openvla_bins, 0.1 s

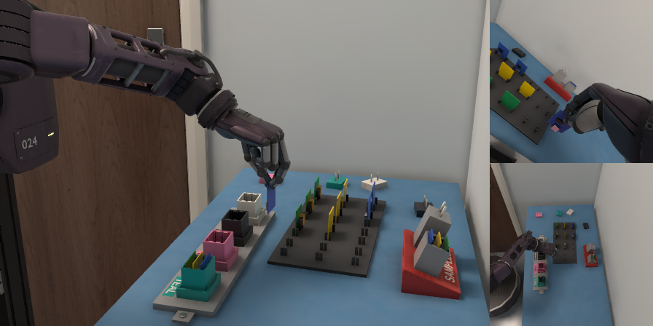R 38 26 825, 21 95 23, 93 -12 -34, 0, tips 13 36 103, 20 43 105, 5 43 105, -8 34 49, -18 34 44. Base. Camera 400, -2 -96 -29

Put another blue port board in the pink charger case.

115 133 125 128 127 127 0 128 128 128 128 128 128 128 128 128 128 129 127 128 129 128 128 128 128
